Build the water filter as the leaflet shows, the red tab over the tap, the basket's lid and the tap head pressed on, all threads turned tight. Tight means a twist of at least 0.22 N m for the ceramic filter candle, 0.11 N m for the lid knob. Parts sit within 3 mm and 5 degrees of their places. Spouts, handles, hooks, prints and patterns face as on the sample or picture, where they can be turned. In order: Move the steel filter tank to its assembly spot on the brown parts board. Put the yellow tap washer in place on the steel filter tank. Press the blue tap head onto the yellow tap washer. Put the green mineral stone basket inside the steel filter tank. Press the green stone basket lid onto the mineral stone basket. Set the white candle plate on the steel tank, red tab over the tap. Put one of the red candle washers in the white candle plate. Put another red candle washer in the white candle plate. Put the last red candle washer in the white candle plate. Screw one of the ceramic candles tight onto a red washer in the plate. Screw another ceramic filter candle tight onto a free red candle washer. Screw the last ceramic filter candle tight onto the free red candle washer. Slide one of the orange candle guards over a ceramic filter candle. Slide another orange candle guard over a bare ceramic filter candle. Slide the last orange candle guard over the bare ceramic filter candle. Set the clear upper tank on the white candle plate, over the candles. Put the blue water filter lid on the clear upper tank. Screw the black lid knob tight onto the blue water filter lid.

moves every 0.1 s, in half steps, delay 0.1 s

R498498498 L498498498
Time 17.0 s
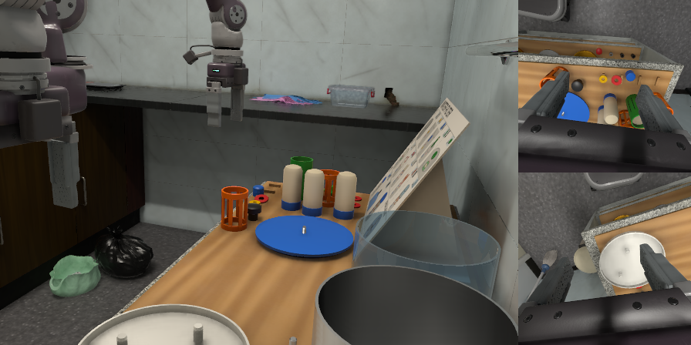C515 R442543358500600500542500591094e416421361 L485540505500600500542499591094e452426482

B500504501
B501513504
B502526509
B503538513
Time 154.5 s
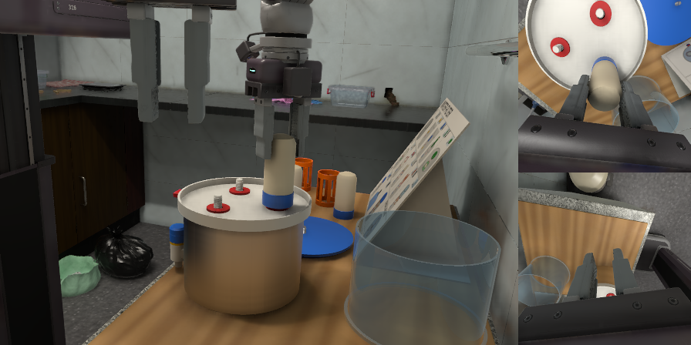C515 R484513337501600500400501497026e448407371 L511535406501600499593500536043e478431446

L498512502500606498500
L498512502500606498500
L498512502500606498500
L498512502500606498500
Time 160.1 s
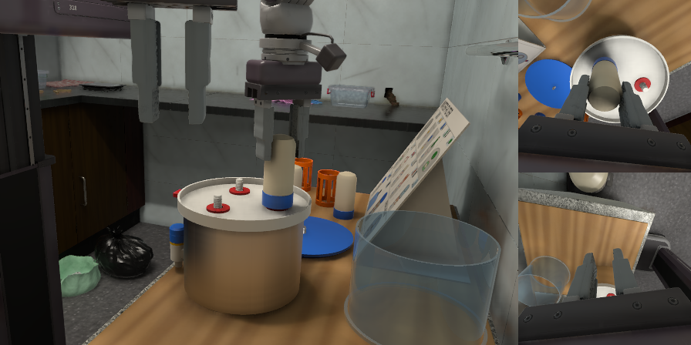C515 R484513337500600500400500497026e448407372 L511535405501600499410501456043e477431446

L498496502500500500495
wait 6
L498504504500516500500
L498510504500536500500
L498512504500564500500
L498512504500588500500
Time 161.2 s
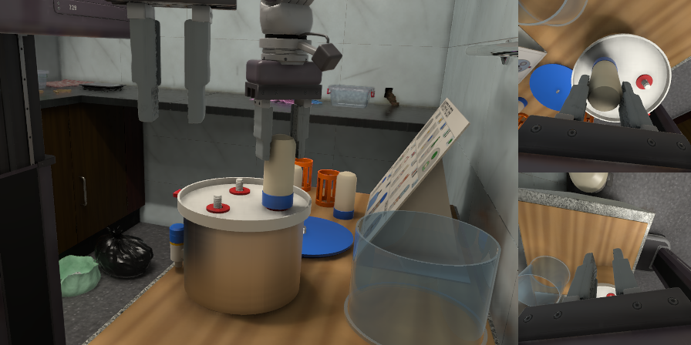C515 R484512337501600500400501497026e448407371 L511535405501600499405501467043e478431446

L498512504500602500500
L498512504500604500500
L498512504500604500500
L498512504500604500500
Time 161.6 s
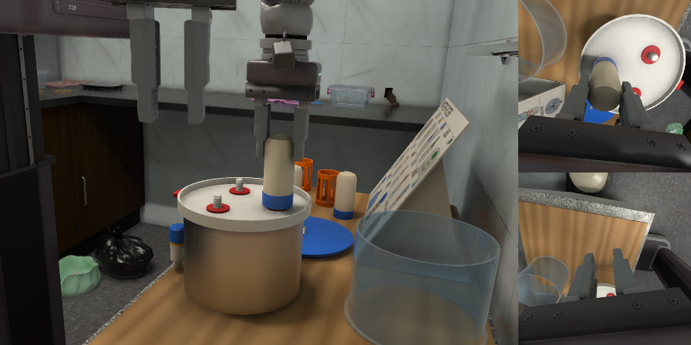C515 R484513337500600500400500497026e448407371 L511535405501600499407501536043e478432446

L498512504500604498500
L498512504500604498500
L498510504500604498500
L498510504500604498500
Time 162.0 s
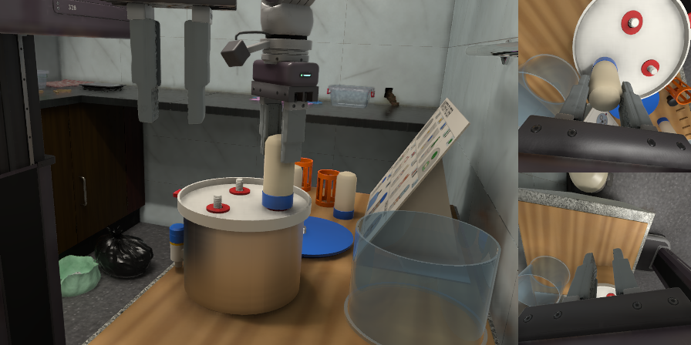C515 R484513337500600500400500497026e448407371 L511535405500600499458501591043e478432446

L498510504500604498500
L498510504500604498500
L498510504500604500500
L498510504500604500500
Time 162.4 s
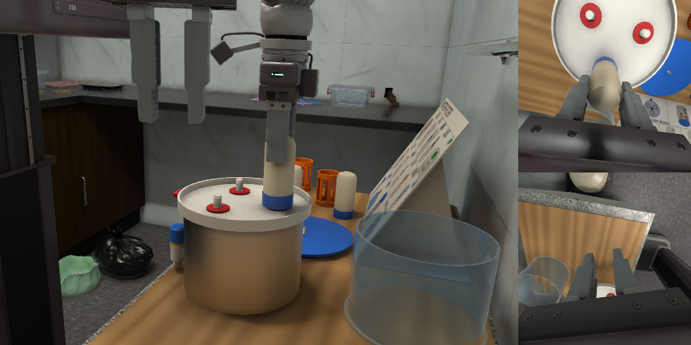C515 R484513337501600500400501497026e448407371 L511535405501600499532501595043e478432446

L498510504500604500500
L498510504500604498500
L498510504500602498500
L498510504502602498500
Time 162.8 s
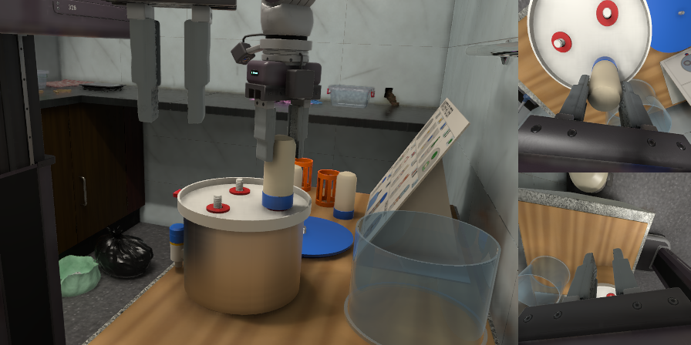C515 R484513337501600500400501497026e448407371 L511536405501600499589500546043e478432446

L498510504502604498500
L498510504502604498500
L498510504502604498500
L498510504500602498500
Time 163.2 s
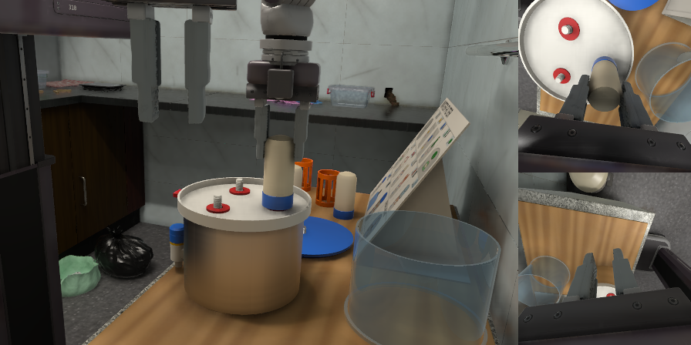C515 R484513337500600500400500497026e448407371 L511536405500600499596499472043e478432446

L498508504500584498500
L498508504500560498500
L498508504500532498500
hold
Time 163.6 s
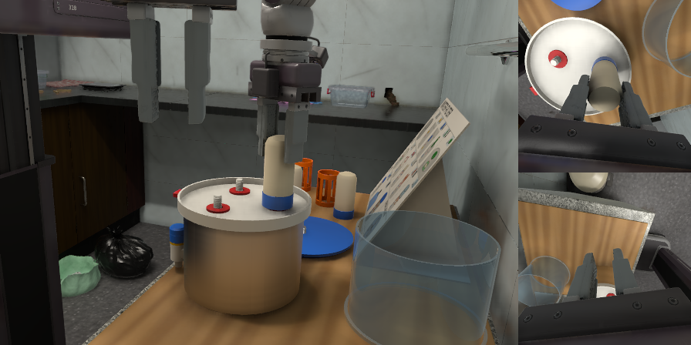C515 R484513337500600500400500497026e448407371 L511536405500600499566499425043e478432446

L498508504500504500500
hold
hold
L498502504
L498498502500500500500
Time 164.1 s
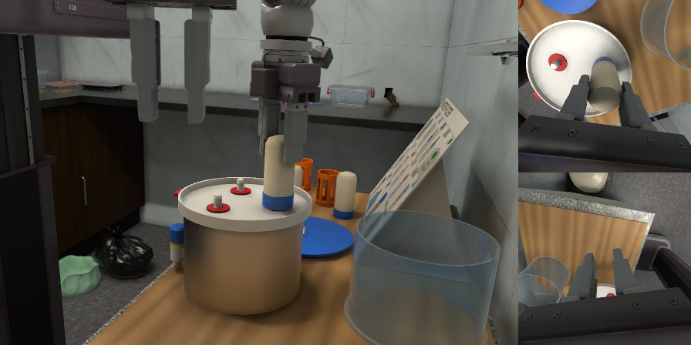C515 R484513337501600500400501497026e448407371 L511536405501600499559499420043e478432446

L498496504500494500500
L496496506500490500500
hold
hold
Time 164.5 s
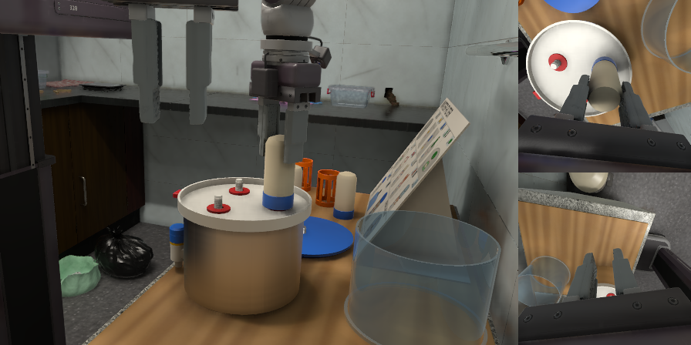C515 R485513337500600500400500497026e448407372 L511536405501600499562499422043e478432446

hold
hold
L500496502500500500511
hold
hold
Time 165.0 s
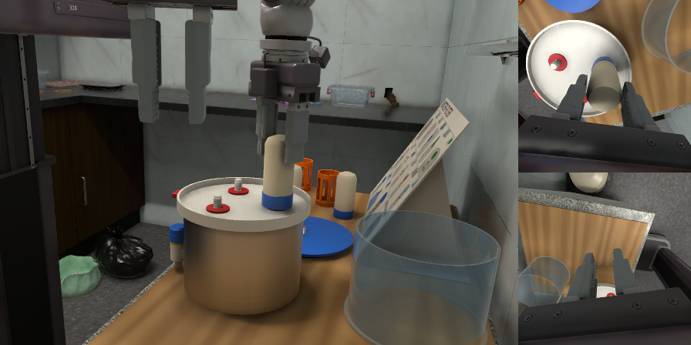C515 R484513337500600500400500497026e448407372 L511535405501600499563499422054e478431446

hold
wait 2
L498502504
hold
hold
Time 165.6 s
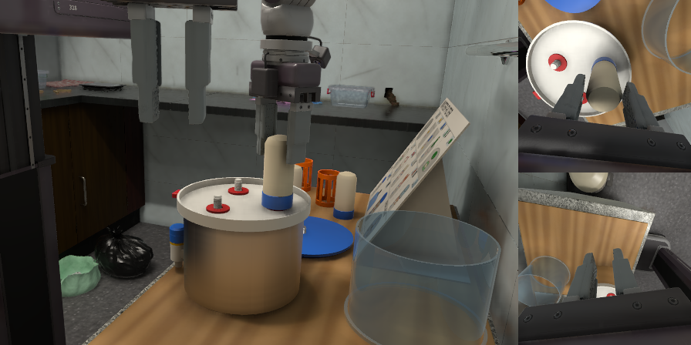C515 R484513337500600500400500497026e448407372 L511536406500600499563499422054e478432446

L498498502
hold
L498496502
L498484502
L498470502
L498450504
